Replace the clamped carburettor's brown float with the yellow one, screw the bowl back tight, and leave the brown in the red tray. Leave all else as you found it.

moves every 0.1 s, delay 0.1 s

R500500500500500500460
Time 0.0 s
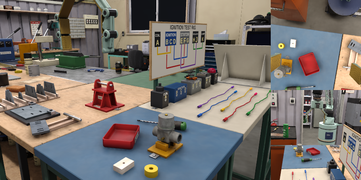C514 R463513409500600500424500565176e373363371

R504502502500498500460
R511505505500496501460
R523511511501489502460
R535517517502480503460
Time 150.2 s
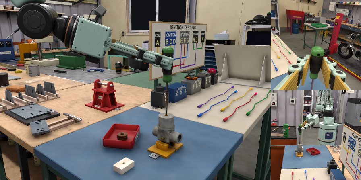C514 R517521408594533510511501401032e399383383

R500502502500518499500
R500502503500520499500
R500502503501520499500
R500502503501520499500
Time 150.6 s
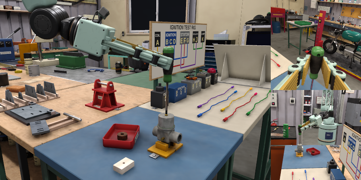C514 R518521409594533487487499401032e396385395

R500502504500520499500
R500502504500520500500
R501502504500520499500
R501502503501519499500
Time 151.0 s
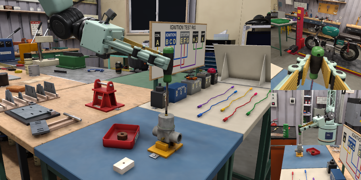C514 R518521410586533461459499409032e395391408

R501502503500519499500
R501502503501518499500
R501502503500518499500
R502502502501518499500
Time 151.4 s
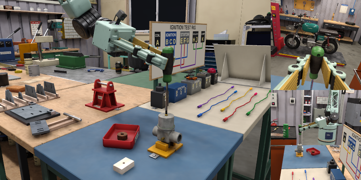C514 R518521411572533439435499424032e399401417

R503502503500518499500
R502502502500518498500
R502502502500518498500
R503502502500518498500
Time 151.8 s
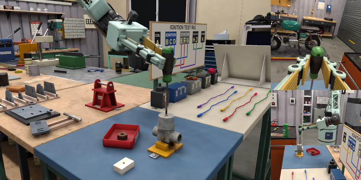C514 R519521412552534422417499444032e406413424

R503502501500518499500
R504502501500519499500
R504502501500519498500
R503503501499517498500
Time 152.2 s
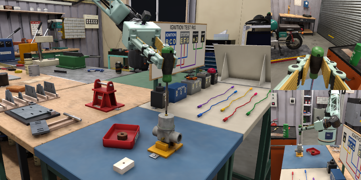C514 R520521413528534410405499470032e416431428

R503503500499516498500
R502503500498514497500
R502503499498512498500
R501503499498506498500
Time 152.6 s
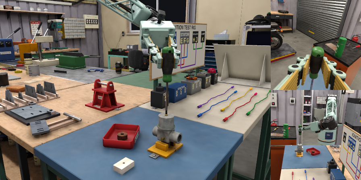C514 R521521413501535406400498498032e429458429

hold
hold
hold
R501502499500496499500
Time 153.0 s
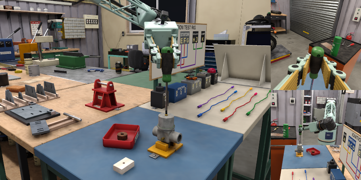C514 R521521414499533406400499501032e429459429

R500501499499492499500
R499501499499493498500
hold
hold
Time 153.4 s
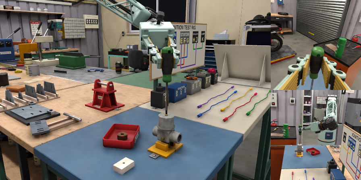C514 R521521413507533406400500492032e425450429

hold
R501497500
R500494500499498499500
R500494499499494499500
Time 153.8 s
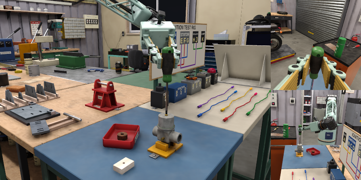C514 R521520413506533406400499494032e425450429

R498496499500489499500
R497499500501484500500
R496498501502481500500
R496498500503480501500
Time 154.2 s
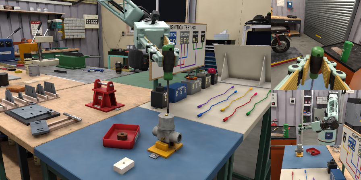C514 R521519412522531407403500477032e417434429

R496498500503480501500
R497499499502481502500
R497499499502481502500
R497499499502481502500
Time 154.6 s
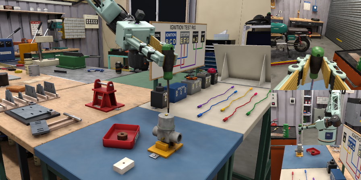C514 R520519412545531416412501453032e409419426

R497499498502481501500
R498499498501481501500
R498499498500481501500
R498499498500480502500
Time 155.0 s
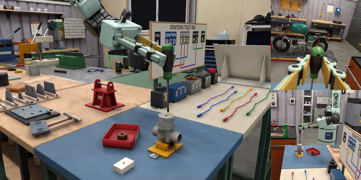C514 R519519412567531433429501430032e400404420

R498499497501480501500
R498499496501481501500
R499499496501481501500
R499499497500480501500
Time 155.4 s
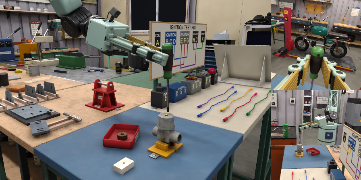C514 R518518411583532454451501413032e395393411

R500499497500480501500
R500500497500480501500
R500499496500480501500
R500499496500480501500
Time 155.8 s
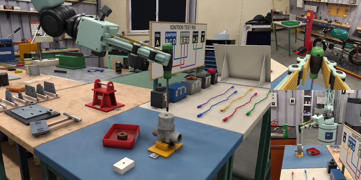C514 R517518410592532479477500403032e394386399

R501499497500480501500
R502499497500481500500
R502499497501484500500
R502499498501490500500
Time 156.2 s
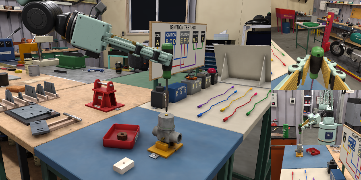C514 R517518408594533506507500400032e397381383

hold
hold
hold
R501503500
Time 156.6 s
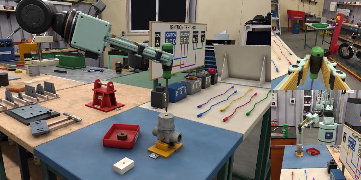C514 R517518408594533512513500401032e397380381

R500506499
R500508499
R500507499
R500505500
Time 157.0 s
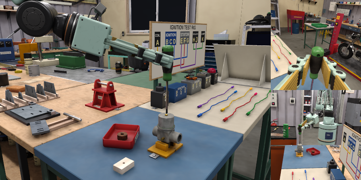C514 R517520408594533512513500401032e399382381

R501503500
hold
hold
R500503500500505500500
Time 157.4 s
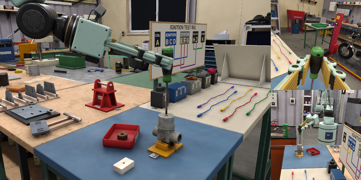C514 R517521408594533512513500401032e399383382

R501502501499511500500
R501502503499517500500
R500502503500519500500
R499502503501519499500
